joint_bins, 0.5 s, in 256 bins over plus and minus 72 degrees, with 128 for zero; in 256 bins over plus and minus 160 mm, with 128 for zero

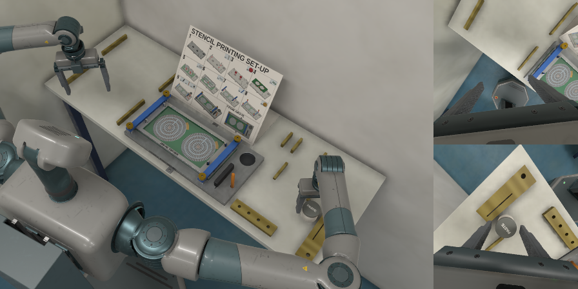R joints 93 80 -99 106 -91 84 -4, 494 -542 54, -1 0 -100, -49 87 0, 80. L joints 107 62 -91 122 -76 98 -83, 483 323 209, 0 0 -100, 57 -82 0, 128. Torso joints 683. Base. Camera -203 -545 1339, 50 26 -83, 46 -89 0

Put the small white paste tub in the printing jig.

127 128 128 129 127 127 129 160 128 128 128 128 128 128 128 255 128 128 128 128
